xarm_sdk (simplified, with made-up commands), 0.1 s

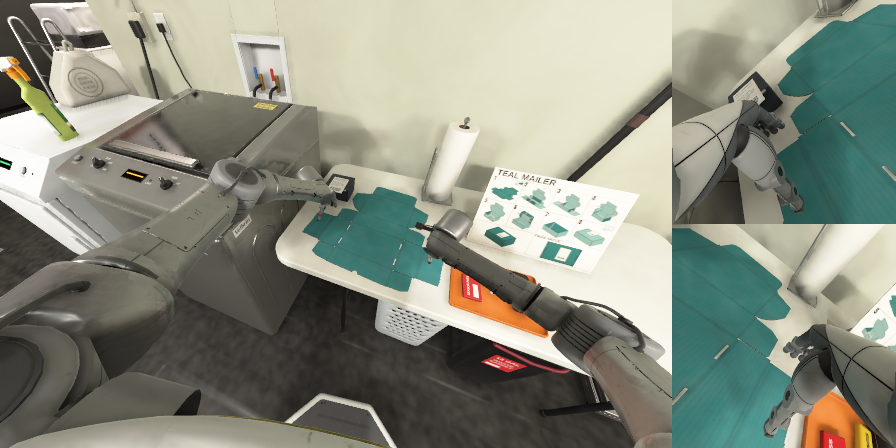R 709 -234 796, -10 3 -99, 96 -27 -11, 104, tips 9 -10 133, 25 112 135, 6 113 135, -11 113 131. L 835 191 796, -10 3 -99, -95 28 11, 104, tips 9 10 133, 25 -112 135, 6 -113 135, -11 -113 131. Base. Head 11 46. Camera 136 15 1467, 68 13 -72, 19 -98 0
right.set_servo_cartesian([709.3, -233.6, 796.3, -173.9, 0.0, 74.1])
right.set_gripper_position(850)
right.move_thumb(8.7, -10.1, 133.0)
right.move_index(24.9, 112.4, 134.9)
right.move_middle(6.5, 112.8, 135.3)
right.move_ring(-11.4, 113.2, 131.3)
left.set_servo_cartesian([835.1, 190.6, 795.6, 173.8, -0.2, -106.3])
left.set_gripper_position(850)
left.move_thumb(8.8, 10.0, 133.1)
left.move_index(24.9, -112.5, 134.8)
left.move_middle(6.5, -112.6, 135.3)
left.move_ring(-11.4, -113.2, 131.3)
base.move(0.0, 0.0, 0.0)
head.move(11.0, 46.0)

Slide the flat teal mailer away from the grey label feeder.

right.set_servo_cartesian([709.5, -233.3, 794.1, -173.9, 0.0, 74.1])
right.move_thumb(8.8, -9.9, 133.1)
right.move_index(24.9, 112.2, 134.9)
right.move_middle(6.5, 112.7, 135.4)
right.move_ring(-11.4, 113.0, 131.4)
left.set_servo_cartesian([834.7, 190.9, 792.0, 174.0, -0.1, -106.3])
base.move(-0.2, 0.0, 0.0)
